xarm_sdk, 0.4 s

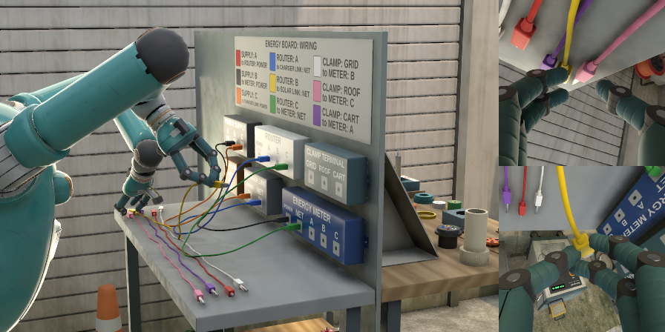R 453 -172 205, 53 -40 -75, 82 46 33, 0, tips 0 -9 144, 12 14 146, -12 -6 140. L 378 337 29, -10 66 -74, -86 -43 -27, 25, tips 0 22 145, 12 -21 146, -12 -20 146. Base. Camera 27 -1535 510, 34 92 -19, 94 -35 -1
right.set_servo_cartesian([452.5, -172.1, 204.7, 155.8, 35.2, 105.0])
right.set_gripper_position(0)
right.move_thumb(0.0, -9.4, 144.0)
right.move_index(11.5, 14.0, 146.5)
right.move_middle(-11.5, -6.3, 140.1)
left.set_servo_cartesian([377.7, 337.3, 29.2, -160.2, 38.0, -51.0])
left.set_gripper_position(172)
left.move_thumb(0.0, 22.0, 145.2)
left.move_index(11.5, -20.9, 146.2)
left.move_middle(-11.5, -20.3, 146.3)
base.move(0.0, 0.0, 0.0)

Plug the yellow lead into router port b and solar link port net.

right.set_servo_cartesian([452.3, -172.3, 204.4, 155.8, 35.2, 105.0])
right.move_thumb(0.0, 18.1, 127.7)
right.move_index(11.5, -24.8, 120.6)
right.move_middle(-11.5, -19.5, 130.8)
left.set_servo_cartesian([372.5, 352.7, 27.3, -160.2, 38.0, -51.0])
left.set_gripper_position(171)
left.move_thumb(0.0, 22.7, 145.3)
left.move_index(11.5, -20.6, 146.9)
left.move_middle(-11.5, -20.4, 146.3)
base.move(-0.1, 0.0, 0.0)
